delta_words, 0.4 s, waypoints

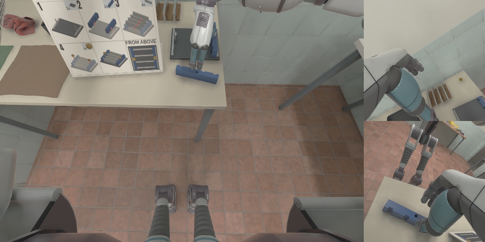R 73 444 438, 0 100 0, -32 0 -95, 42, tips 21 26 153, 30 89 154, 6 89 154. L -1 -35 682, 0 100 0, 0 0 -100, 119, tips 22 14 152, 30 -130 154, 6 -130 154. Base. Head 0 69. Camera 552, 0 93 36, 100 0 0

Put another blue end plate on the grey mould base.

R left 2 down 78 near 4 ccw 2 close 1t500499500i500500500m500500500 L right 0 B500500500
